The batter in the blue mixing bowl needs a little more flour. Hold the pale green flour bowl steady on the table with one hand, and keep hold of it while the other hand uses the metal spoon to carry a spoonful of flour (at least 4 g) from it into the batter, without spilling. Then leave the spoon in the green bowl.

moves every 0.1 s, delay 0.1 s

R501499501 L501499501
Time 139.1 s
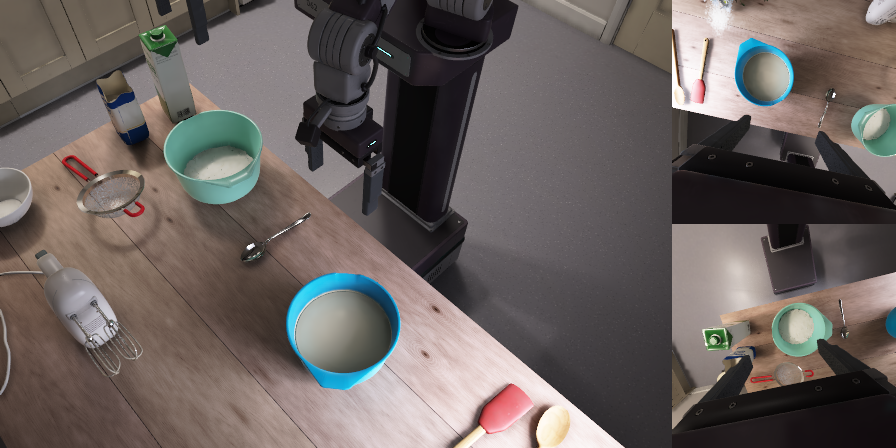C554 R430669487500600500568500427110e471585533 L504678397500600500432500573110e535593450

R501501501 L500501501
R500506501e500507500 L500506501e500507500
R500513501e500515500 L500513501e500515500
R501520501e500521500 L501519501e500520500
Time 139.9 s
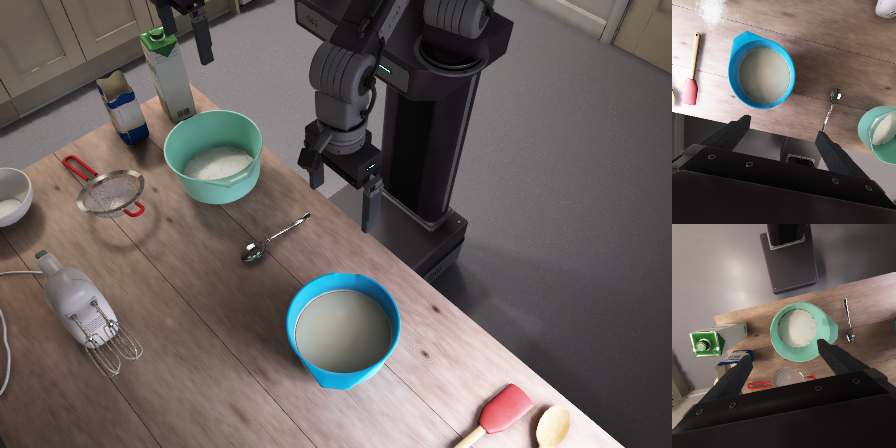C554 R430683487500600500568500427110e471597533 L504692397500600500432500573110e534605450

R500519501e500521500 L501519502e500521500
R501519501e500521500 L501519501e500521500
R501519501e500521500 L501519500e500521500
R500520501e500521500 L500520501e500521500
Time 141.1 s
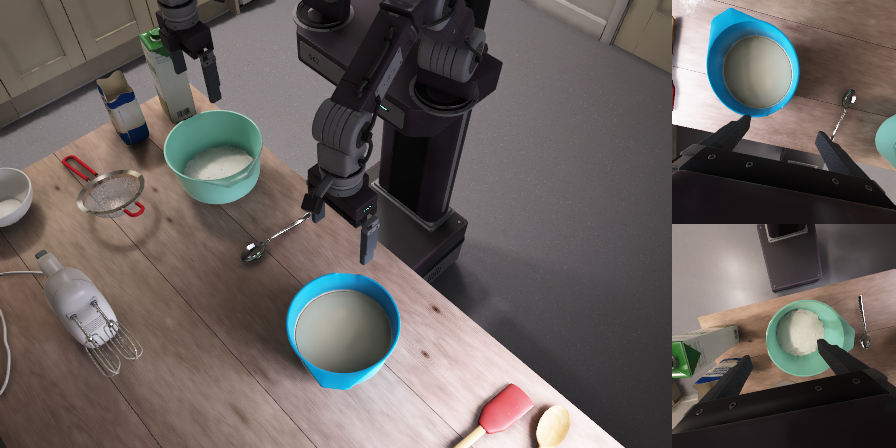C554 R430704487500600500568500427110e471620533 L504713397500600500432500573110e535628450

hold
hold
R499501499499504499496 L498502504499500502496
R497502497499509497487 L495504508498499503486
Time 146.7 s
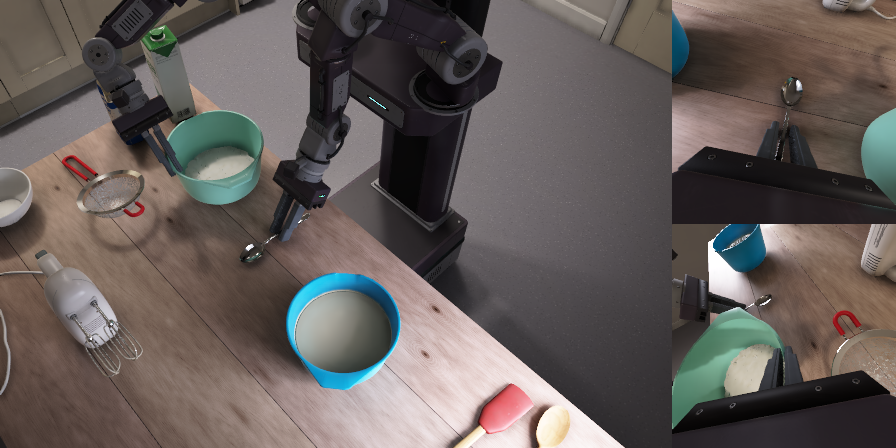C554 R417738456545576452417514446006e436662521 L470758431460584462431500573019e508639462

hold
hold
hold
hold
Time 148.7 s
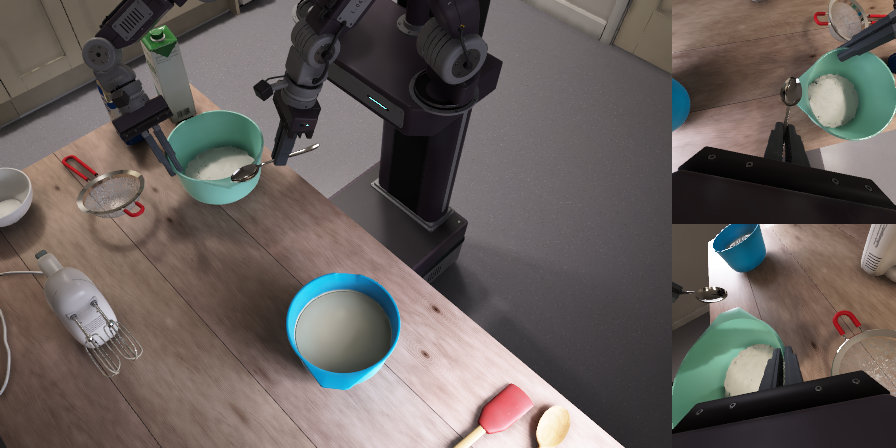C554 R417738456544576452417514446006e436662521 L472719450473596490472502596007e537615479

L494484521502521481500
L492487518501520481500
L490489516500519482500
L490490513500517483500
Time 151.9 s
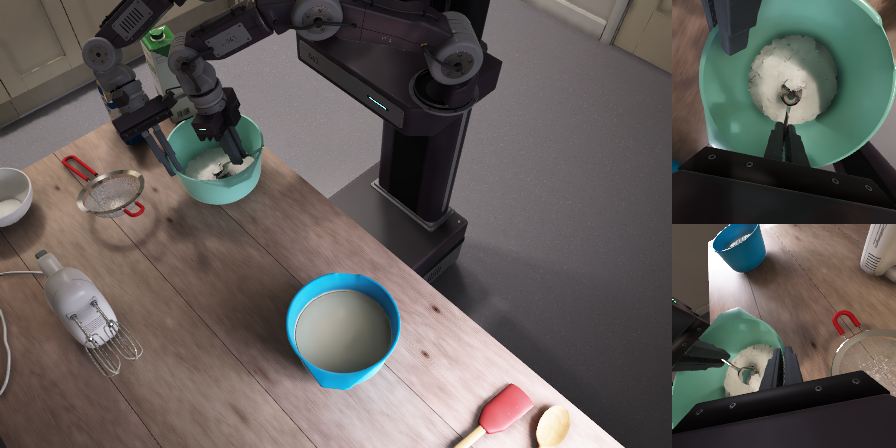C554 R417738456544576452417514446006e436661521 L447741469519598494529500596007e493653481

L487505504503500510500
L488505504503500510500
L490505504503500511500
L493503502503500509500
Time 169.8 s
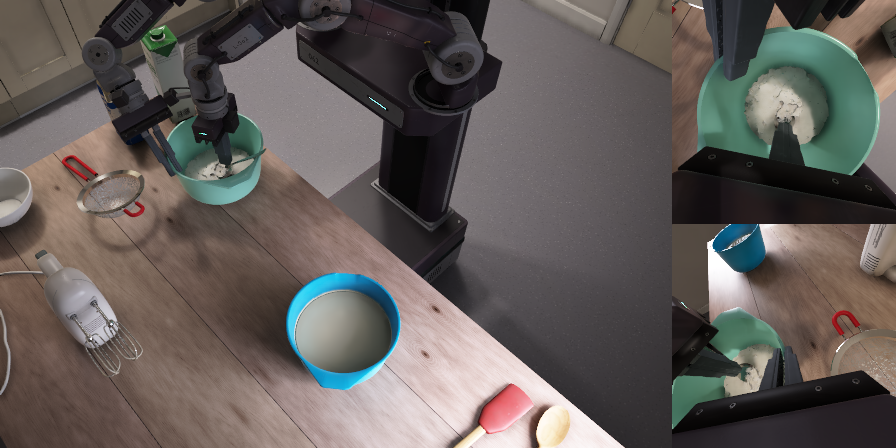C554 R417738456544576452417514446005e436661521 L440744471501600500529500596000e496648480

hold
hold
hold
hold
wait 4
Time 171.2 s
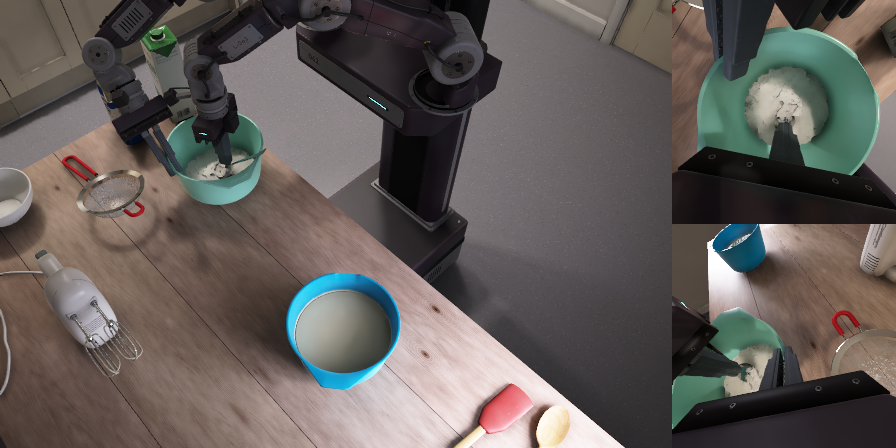C554 R416738456544576452417514446005e436661521 L440744471501600500529500596000e496648480

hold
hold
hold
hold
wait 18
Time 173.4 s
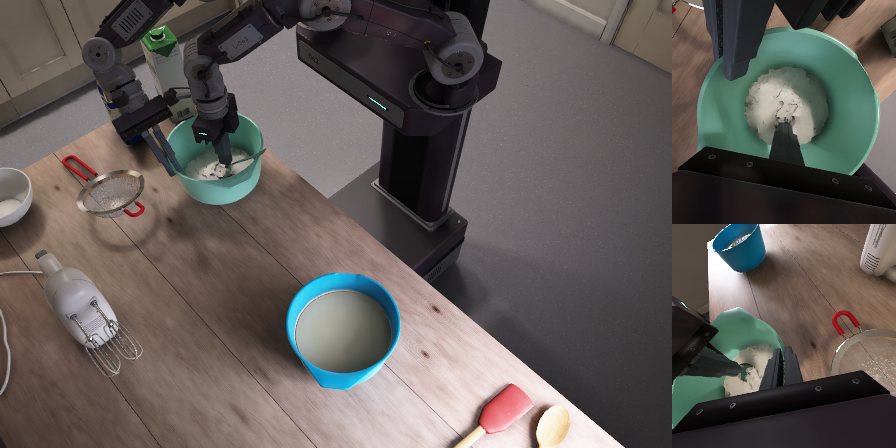C554 R416738456544576452417514446005e436661521 L440744471501600500529500596000e496648480

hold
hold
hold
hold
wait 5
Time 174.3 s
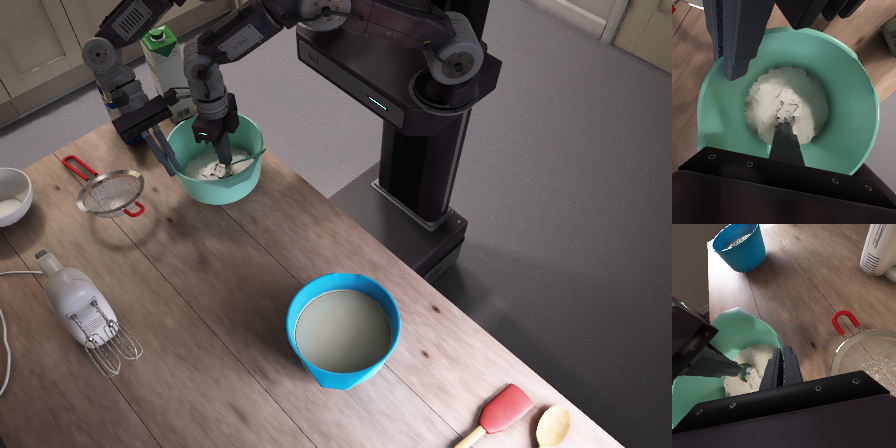C554 R416738456544576452417514446005e436661521 L440744471501600500529500596000e496648480

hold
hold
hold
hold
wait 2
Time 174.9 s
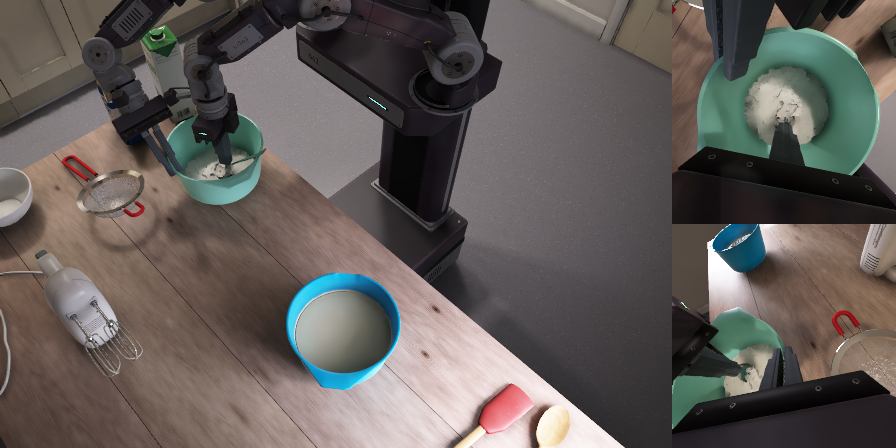C554 R416738456544576452417514446005e436661521 L440744471501600500529500596000e496648480

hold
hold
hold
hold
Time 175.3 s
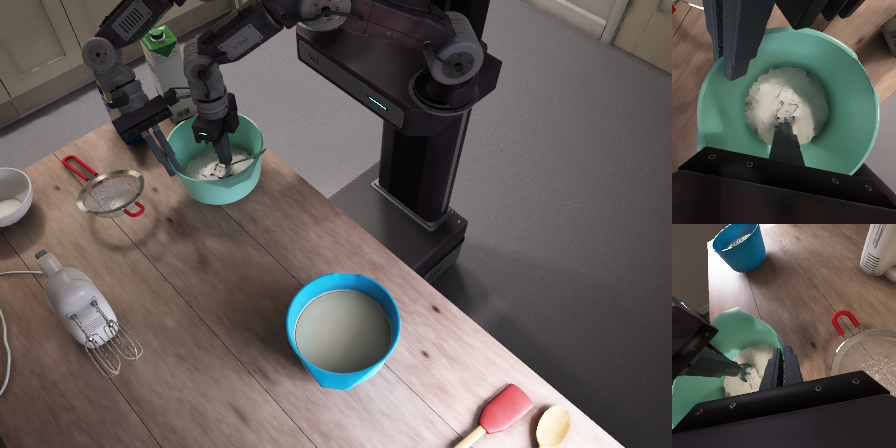C554 R416738456544576452417514446005e436661521 L440744471501600500529500596000e496648480

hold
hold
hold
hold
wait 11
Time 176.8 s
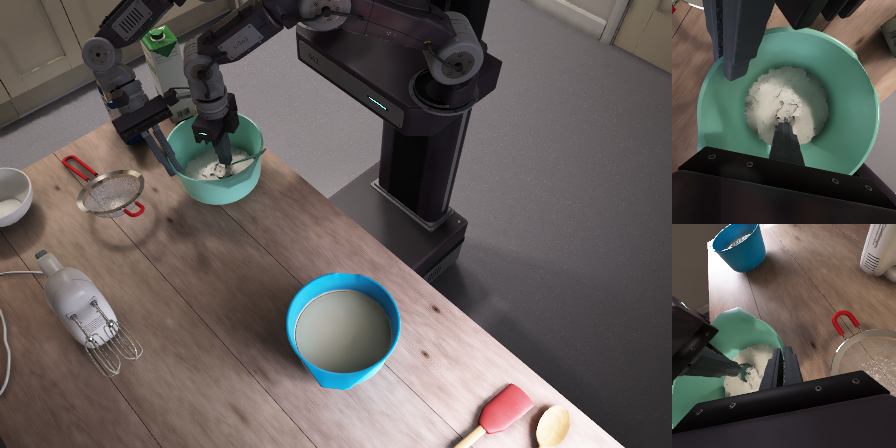C554 R416738456544576452417514446005e436661521 L440744471501600500529500596000e496648480

hold
hold
hold
hold
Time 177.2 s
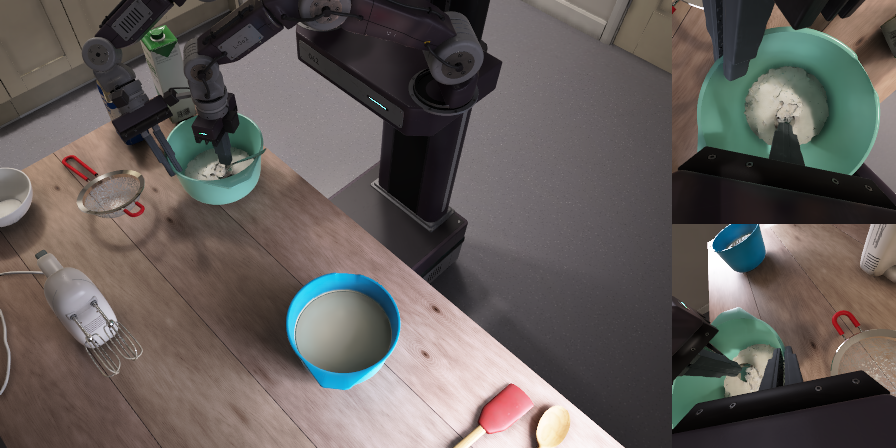C554 R416738456544576452417514446005e436661521 L440744471501600500529500596000e496648480

hold
hold
hold
hold
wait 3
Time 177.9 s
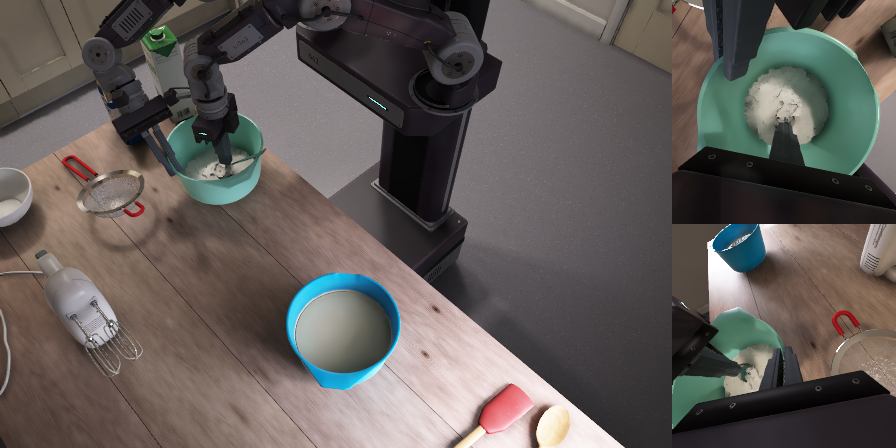C554 R416738456544576452417514446005e436661521 L440744471501600500529500596000e496648480

hold
hold
hold
hold
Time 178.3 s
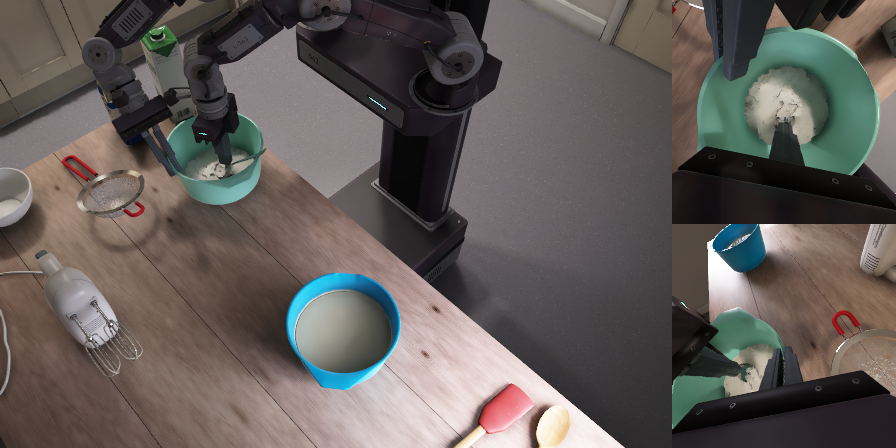C554 R416738456544576452417514446005e436661521 L440744471501600500529500596000e496648480

hold
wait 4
L501500500500500500530
hold
hold
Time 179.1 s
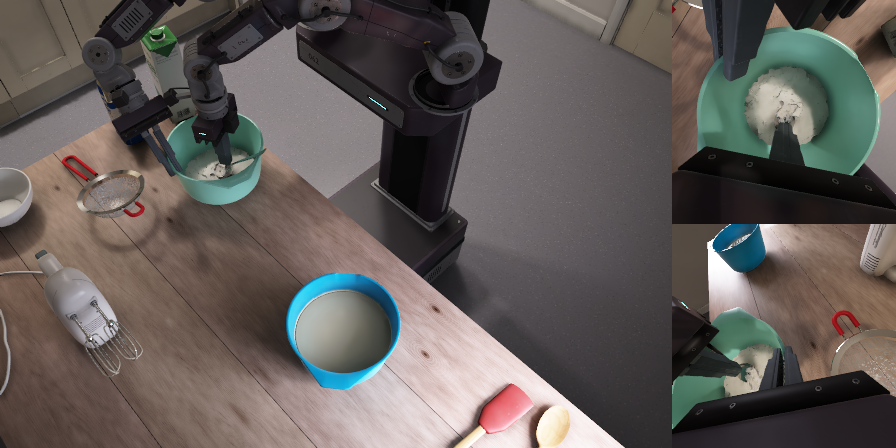C554 R416738456544576452417514446005e436661521 L440745471502600500529500596000e496648480

hold
hold
L504498499500500499500
L507497498499500497500
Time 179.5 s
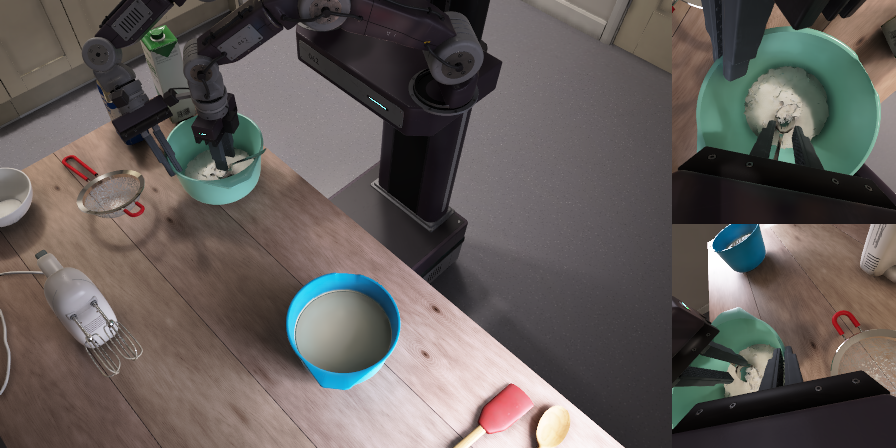C554 R416738456544576452417514446005e436661521 L440745471502600500529500596030e496648480

L511497496499501494500
L515497494498501490500
L517496493498501488500
L518496494498502488500
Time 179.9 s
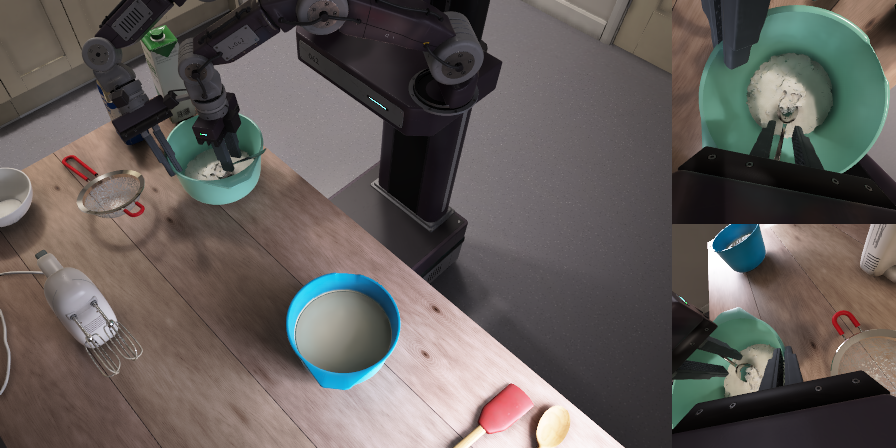C554 R416738456544576452417514446005e436661521 L446743468515599498530498595030e494652480

L517497494498502490500
L513497496498501492500
L508498497
L504499499
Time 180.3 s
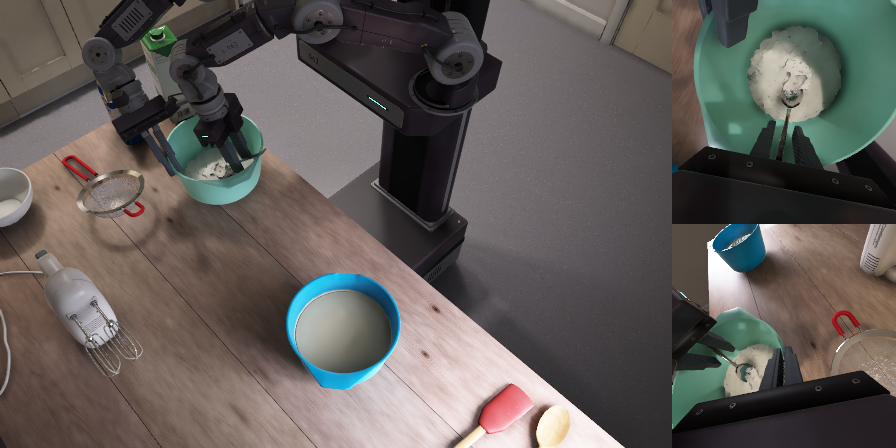C554 R416738456544576452417514446005e436661521 L450742467526597495531497595030e493655479

L502499500500500499500
hold
hold
hold
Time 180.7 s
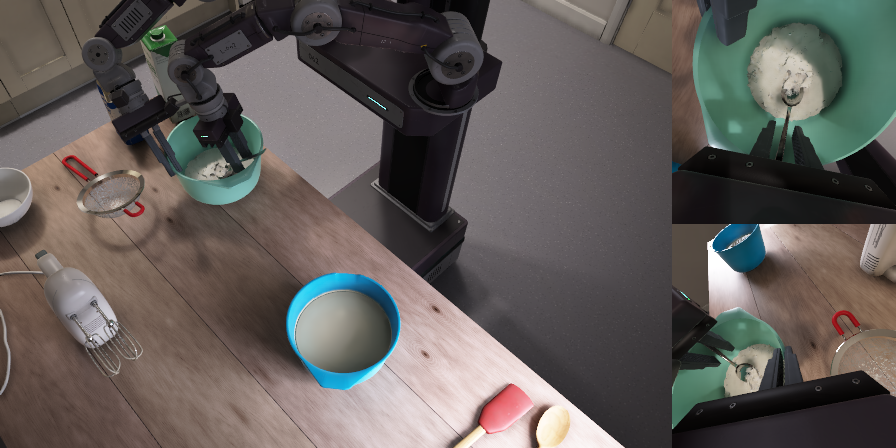C554 R416738456544576452417514446006e436661521 L451742467527596495531496595030e492656479

hold
hold
hold
hold
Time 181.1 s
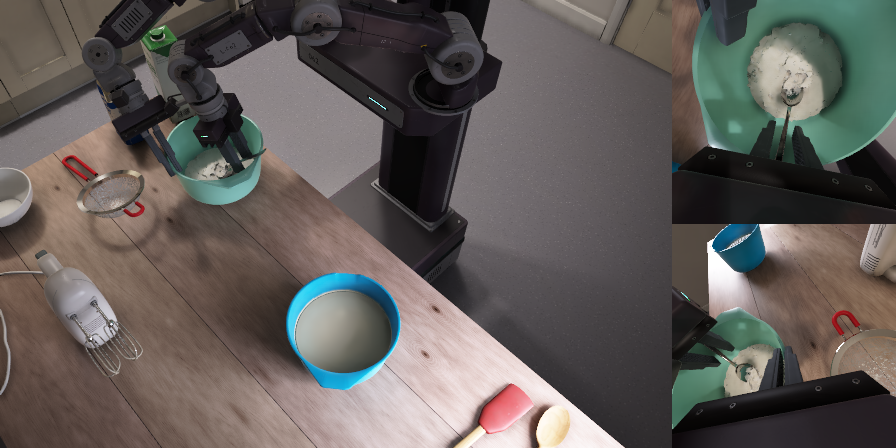C554 R416738456544576452417514446005e436661521 L451742467527596495531496595030e492656479

hold
hold
hold
hold
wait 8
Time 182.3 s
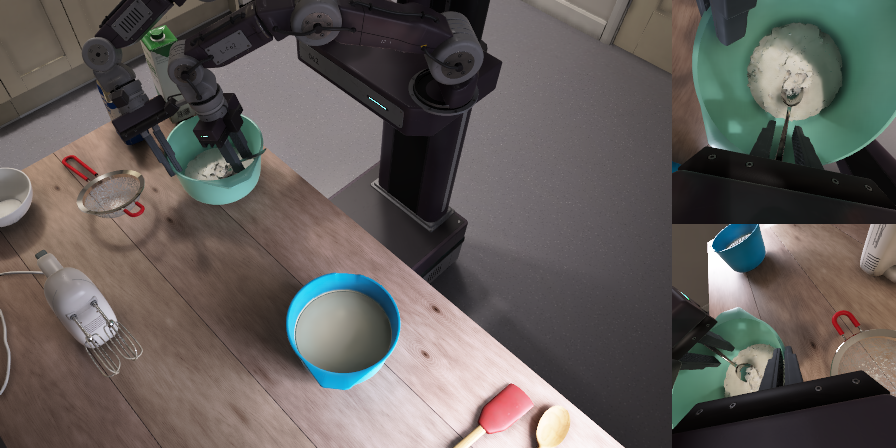C554 R416738456544576452417514446005e436661521 L451742467527596495531496595030e492656479

hold
hold
hold
L502499500500500500470
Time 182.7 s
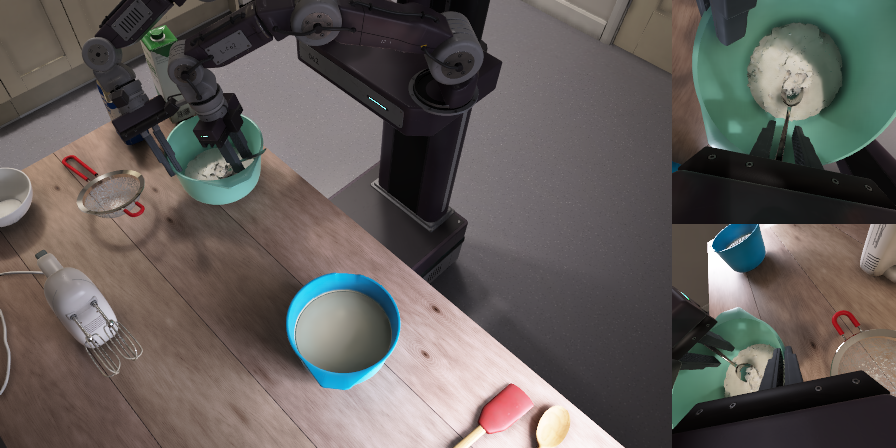C554 R416738456544576452417514446005e436661521 L451742467527596495531496595030e492656479

hold
hold
hold
hold
hold
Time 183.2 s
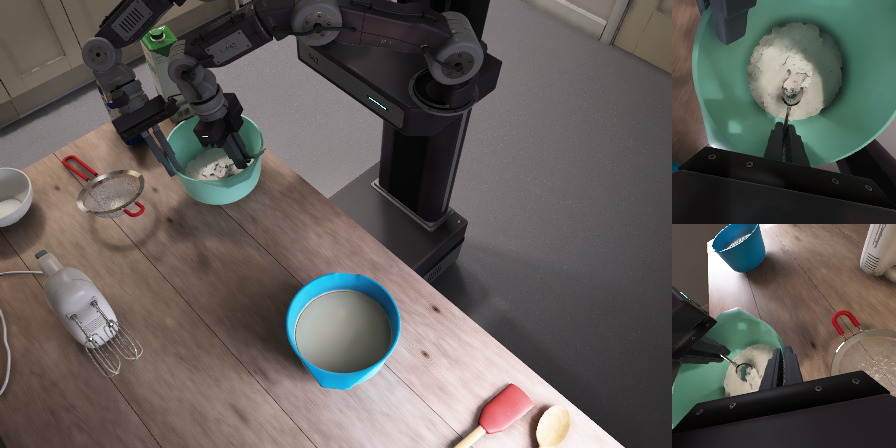C554 R416738456544576452417514446006e436661521 L451742467527596495531496595007e492656480

hold
hold
hold
hold
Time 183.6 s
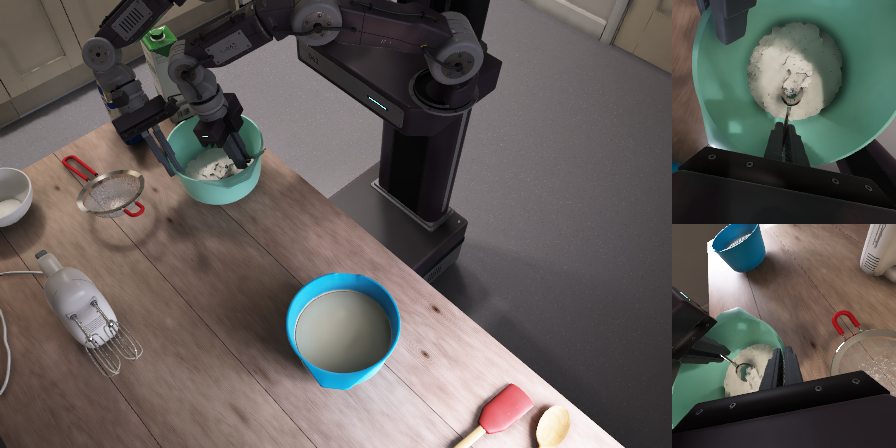C554 R416738456544576452417514446005e436661521 L451742467527596495531496595007e492656479

hold
hold
hold
hold
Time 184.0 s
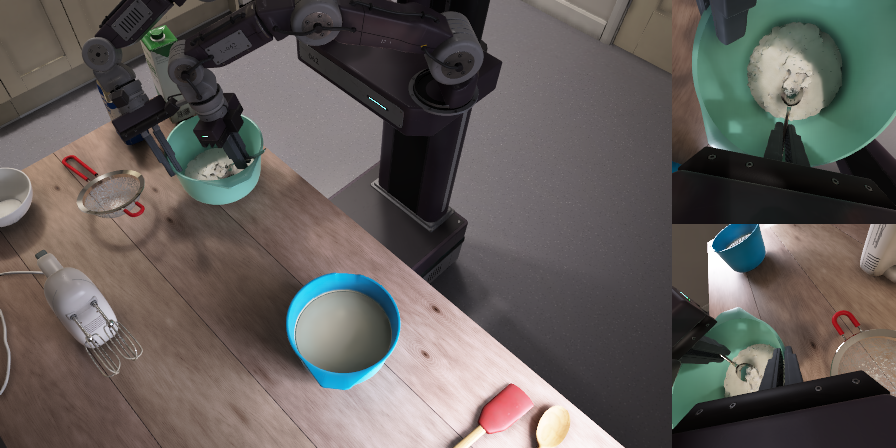C554 R416738456544576452417514446005e436661521 L451742467527596495531496595007e492656479

hold
hold
hold
hold
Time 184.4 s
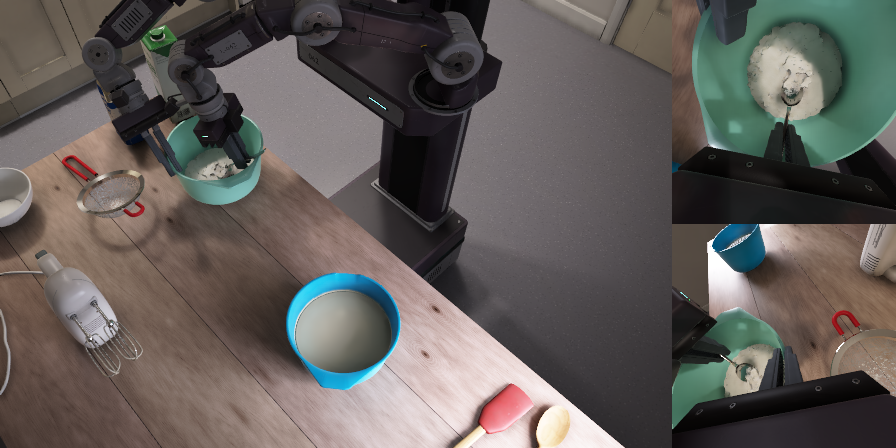C554 R416738456544576452417514446005e436661521 L451742467527596495531496595007e492656479

hold
hold
hold
hold
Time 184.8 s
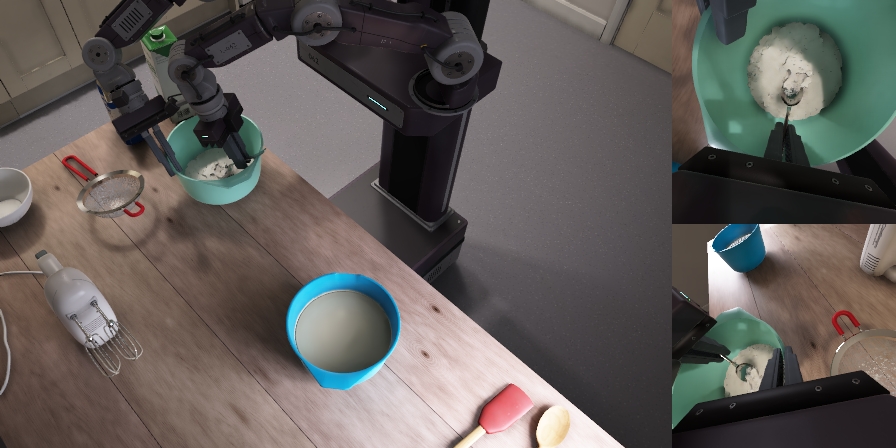C554 R416738456544576452417514446005e436661521 L451742467527596495531496595007e492656479

hold
hold
hold
hold
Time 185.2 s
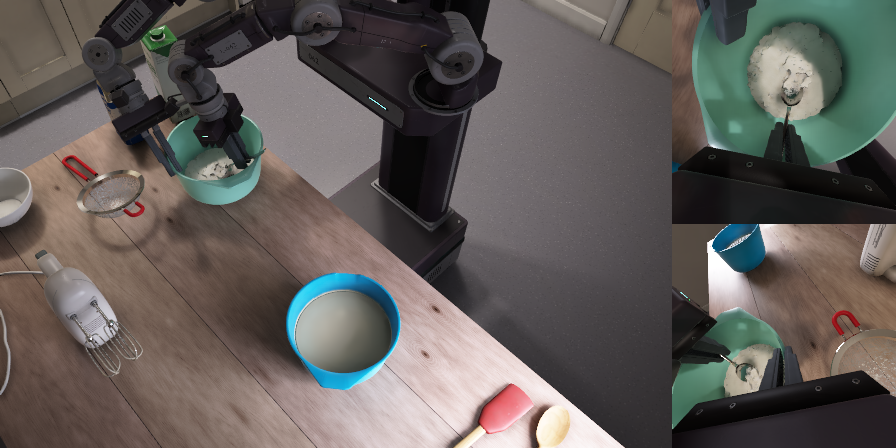C554 R416738456544576452417514446005e436661521 L451742467527596495531496595007e492656479

hold
hold
hold
hold
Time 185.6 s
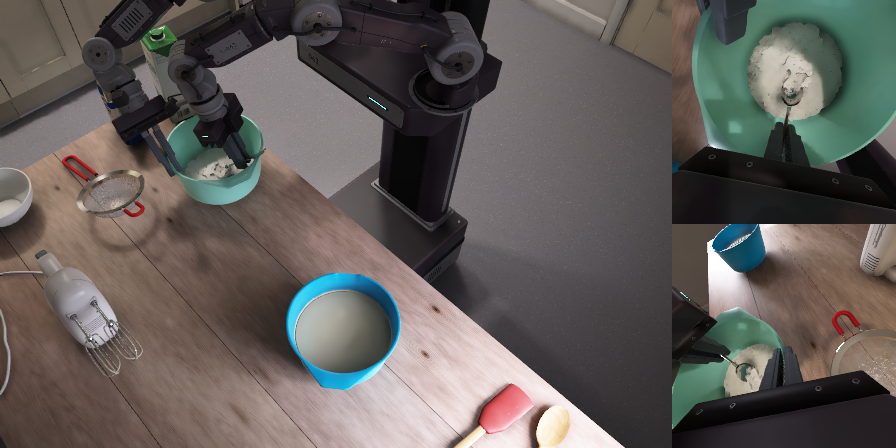C554 R416738456544576452417514446005e436661521 L451742467527596495531496595007e492656479

hold
hold
hold
hold
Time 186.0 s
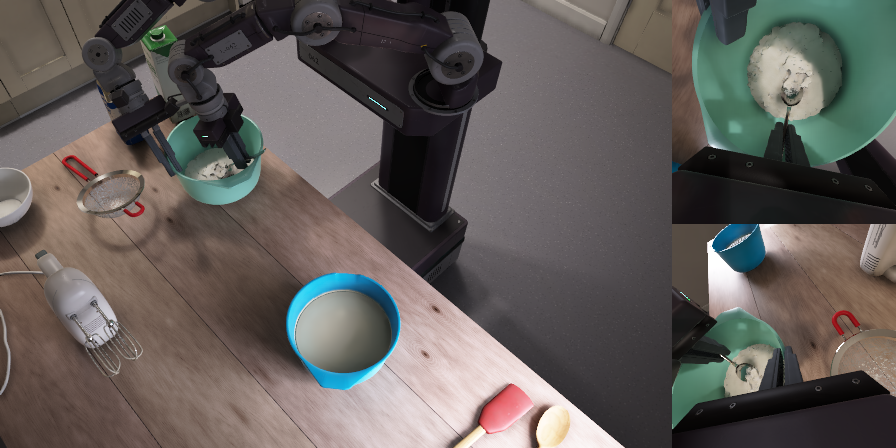C554 R416738456544576452417514446005e436661521 L451742467527596495531496595007e492656479

hold
hold
hold
hold
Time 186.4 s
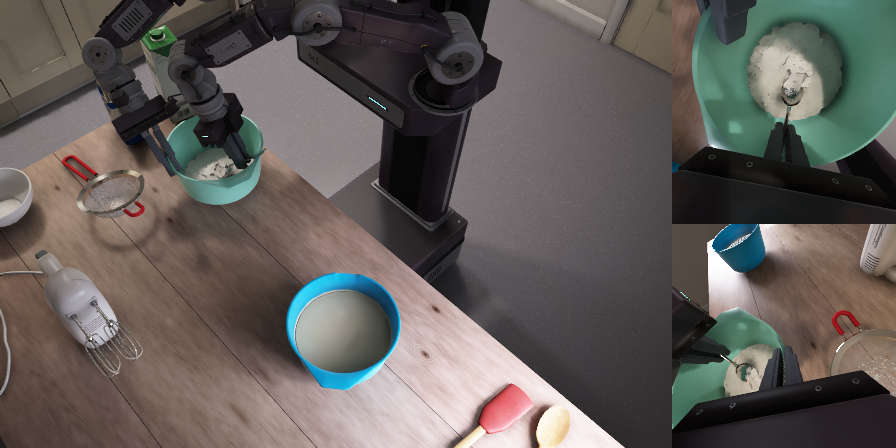C554 R416738456544576452417514446005e436661521 L451742467527596495531496595007e492656479

hold
hold
hold
hold
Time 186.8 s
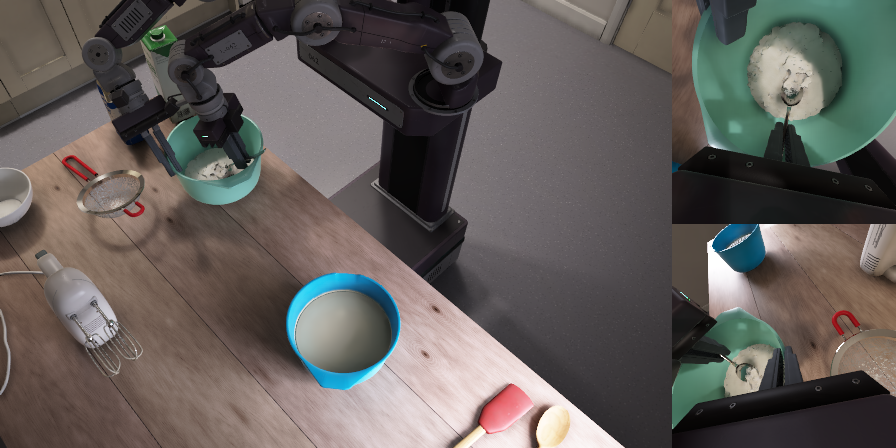C554 R416738456544576452417514446005e436661521 L451742467527596495531496595007e492656479

hold
hold
hold
hold
hold
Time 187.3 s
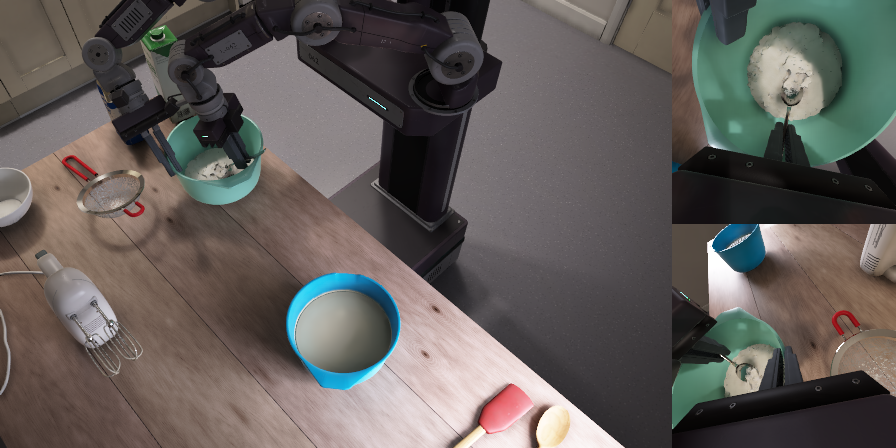C554 R416738456544576452417514446005e436661521 L451742467527596495531496595007e492656479

hold
hold
hold
hold
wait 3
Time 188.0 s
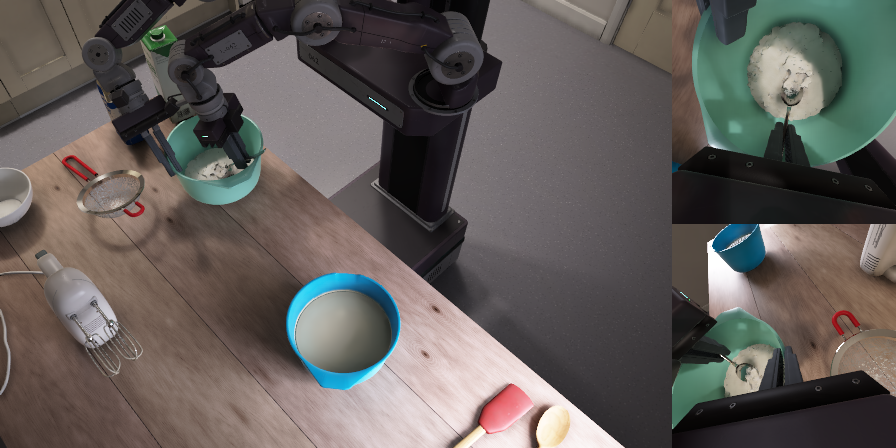C554 R416738456544576452417514446005e436661521 L451742467527596495531496595007e492656479

hold
hold
hold
hold
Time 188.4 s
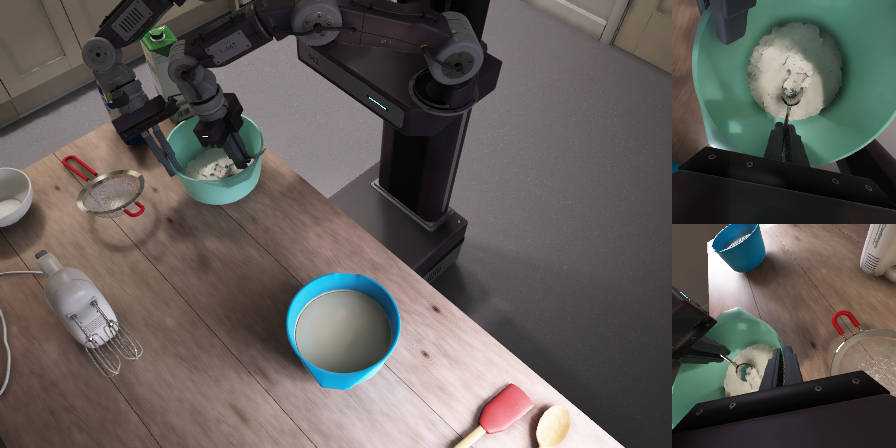C554 R416738456544576452417514446005e436661521 L451742467527596495531496595007e492656479

hold
hold
hold
hold
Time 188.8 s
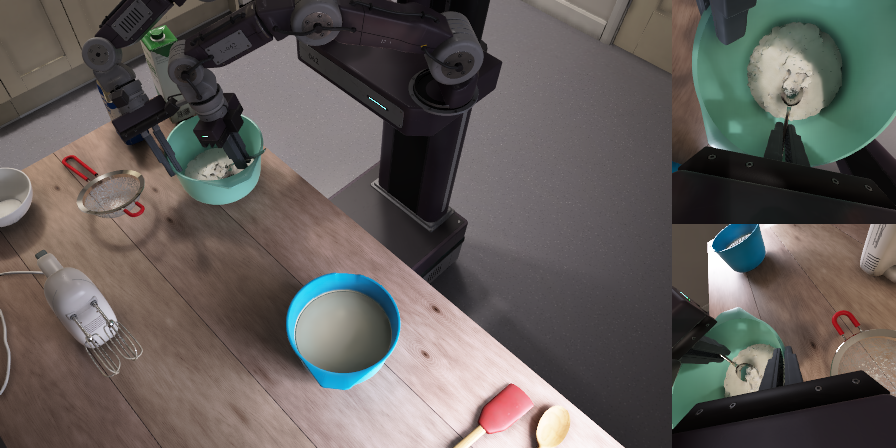C554 R416738456544576452417514446005e436661521 L451742467527596495531496595007e492656479

hold
hold
hold
hold
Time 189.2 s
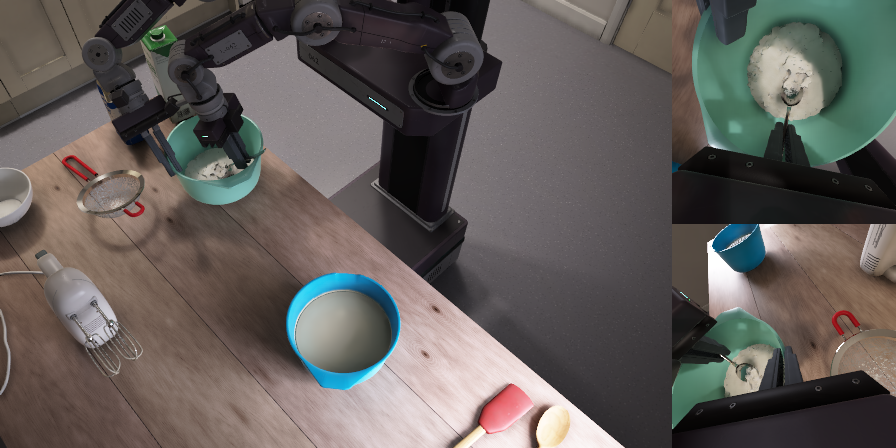C554 R416738456544576452417514446005e436661521 L451742467527596495531496595007e492656479

hold
hold
hold
hold
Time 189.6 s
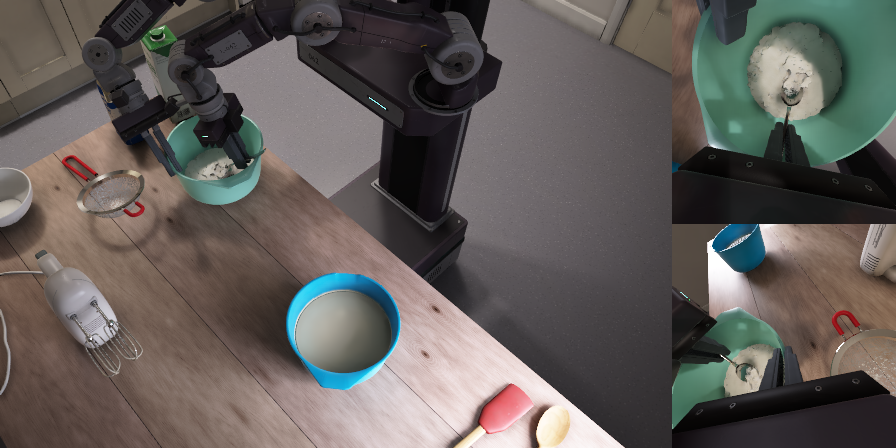C554 R416738456544576452417514446005e436661521 L451742467527596495531496595007e492656479

hold
hold
L499499501499501502500
L496499502499502503500
